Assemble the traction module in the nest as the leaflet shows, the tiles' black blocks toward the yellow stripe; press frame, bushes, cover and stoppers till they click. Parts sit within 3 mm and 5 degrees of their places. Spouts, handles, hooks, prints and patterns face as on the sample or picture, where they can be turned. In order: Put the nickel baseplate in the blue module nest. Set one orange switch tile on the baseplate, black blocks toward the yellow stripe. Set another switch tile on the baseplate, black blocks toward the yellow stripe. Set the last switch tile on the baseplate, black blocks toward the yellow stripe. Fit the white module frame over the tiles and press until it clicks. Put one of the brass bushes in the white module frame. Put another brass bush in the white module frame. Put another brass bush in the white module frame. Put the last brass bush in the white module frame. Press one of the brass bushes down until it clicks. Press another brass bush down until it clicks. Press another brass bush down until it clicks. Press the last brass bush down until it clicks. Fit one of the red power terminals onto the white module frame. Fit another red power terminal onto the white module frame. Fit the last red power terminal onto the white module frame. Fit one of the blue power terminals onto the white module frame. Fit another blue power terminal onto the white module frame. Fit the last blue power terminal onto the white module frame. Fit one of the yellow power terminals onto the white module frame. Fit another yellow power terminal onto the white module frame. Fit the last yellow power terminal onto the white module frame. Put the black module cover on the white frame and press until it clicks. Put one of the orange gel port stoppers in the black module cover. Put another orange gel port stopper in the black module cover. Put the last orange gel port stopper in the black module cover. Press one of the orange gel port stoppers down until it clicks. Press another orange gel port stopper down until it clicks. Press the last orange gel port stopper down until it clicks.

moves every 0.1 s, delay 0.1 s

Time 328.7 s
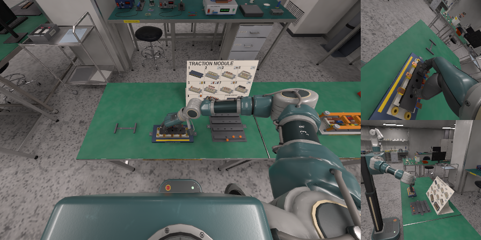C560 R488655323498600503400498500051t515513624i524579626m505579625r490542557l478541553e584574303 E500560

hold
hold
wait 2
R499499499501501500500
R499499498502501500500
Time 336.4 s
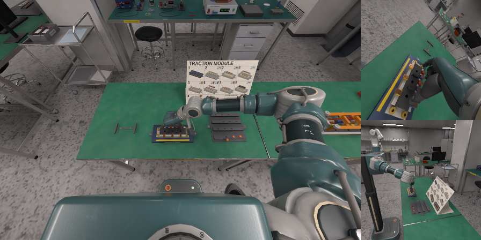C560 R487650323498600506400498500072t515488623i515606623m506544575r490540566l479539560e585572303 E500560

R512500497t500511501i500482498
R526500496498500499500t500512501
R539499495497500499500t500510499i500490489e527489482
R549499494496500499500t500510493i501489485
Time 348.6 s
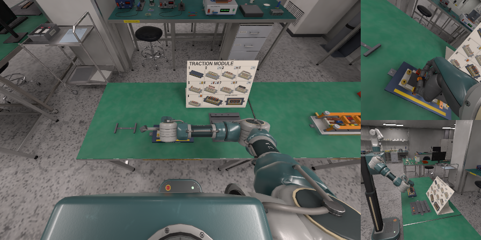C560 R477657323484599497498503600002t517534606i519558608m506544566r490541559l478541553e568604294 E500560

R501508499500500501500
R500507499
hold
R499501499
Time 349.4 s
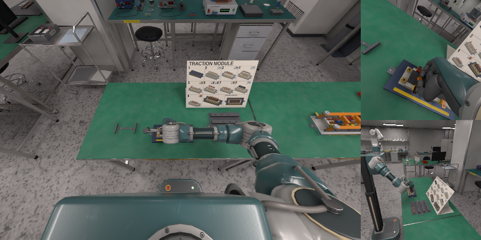C560 R478660323483598497498503600002t517534606i519558608m506544566r490541559l478541553e569605293 E500560

Rt500499500i500501500
Rt500498500i500502500
Rt500497500i500504500
Rt500497500i499505500m500500504r500499503l500499502
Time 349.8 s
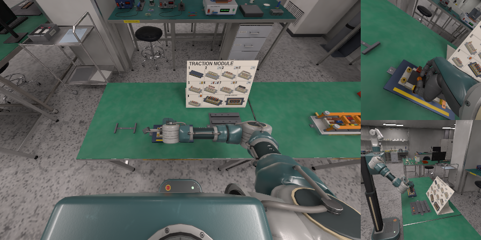C560 R478660323483598497498503600005t517532606i519560608m506544566r490541559l478541553e569605293 E500560

Ri499504500m500500506r500498503l500499504
Rm500500506r500498503
Rm500500504r500500502l501499504
Rr500500502
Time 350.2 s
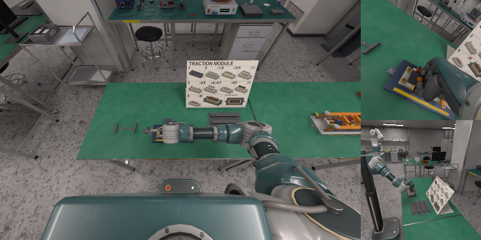C560 R478660323483598497498503600009t517530606i518564608m506543572r490539562l478540557e569605293 E500560

Rr500500502
Rr500500502l500500501
hold
R499495499
R499488499r500501501
R505481499e507491505
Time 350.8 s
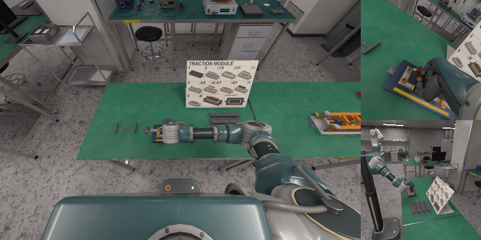C560 R478659323483598497498503600009t517530606i518564608m506543574r490540565l479539560e569605293 E500560

R516478498500501500500m500500501e517487502
R530480497500502500500e528486496
R540487496500503500500e537486489
R546494496500503499500e542485483
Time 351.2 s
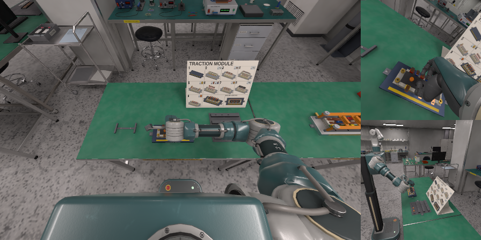C560 R486650323483598497500503600009t517530606i518564608m506543574r491540566l479539560e580599292 E500560

R550497496500504499500e543483479
R551499496500504499500e545481474
R553500496499504499500e544478471
R553500496499503499500e543475468
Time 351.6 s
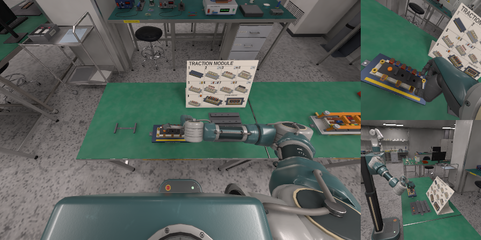C560 R506649322483599499506502600009t517530606i518564608m506543574r491540566l479539560e597592282 E500560

R554500496500503499500e541472466
R554500495500504499500e537470465
R554500495500504499500
R553500496500504499500
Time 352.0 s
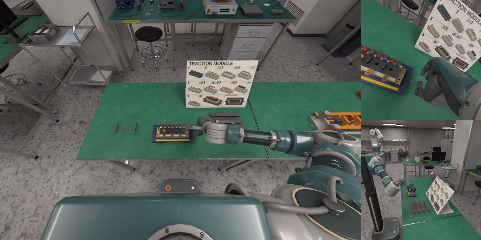C560 R526649320484599499510503599009t517530606i518564608m506543574r491540566l479539560e609583272 E500560

R554500496500504499500
R554500496500504499500
R554500496500503500500
R553500496499503500500
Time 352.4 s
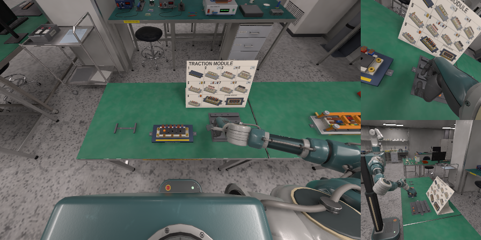C560 R548649319485599500515503599009t517530606i518564608m506543574r491540566l479539560e619571257 E500560

R553500496499504499500
R551502496500504499500
R548504496500503499500
R544508496500503499500
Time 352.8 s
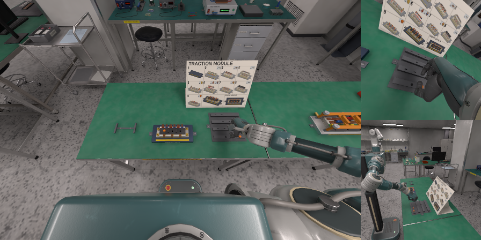C560 R570650318486599500520503598009t517530606i518564608m506543574r491540566l479539560e624559245 E500560

R539512497500503499500
R530518497
R520523497500501500500
R510524498500501500500
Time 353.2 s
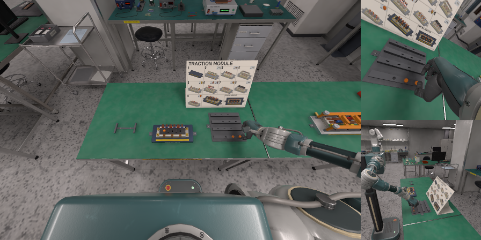C560 R588656317486599500524503597009t517530606i518564608m506543574r491540566l479539560e624555241 E500560

R503522499
R499516500
hold
hold
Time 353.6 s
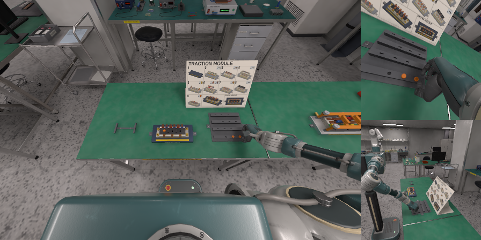C560 R590664317486599500524504597009t517530606i518564608m506543574r491540566l479539560e624559243 E500560

hold
R499499499
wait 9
R497502501
R496505503
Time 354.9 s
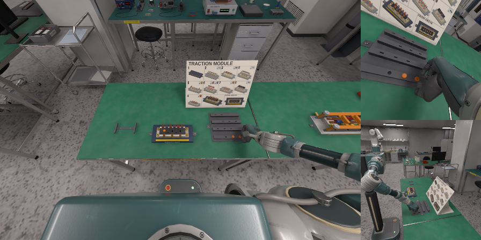C560 R589664317486599500525503597009t517530606i518564608m506543574r491540566l479539560e624559243 E500560

R496508502
R497508501
hold
R499501499
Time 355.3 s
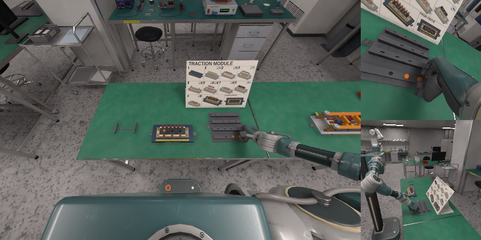C560 R589667318486599500525503597009t517530606i518564608m506543574r491540566l479539560e623562245 E500560

hold
hold
Rt500503500i500497500
Rt500505500i500495500
Ri501495500
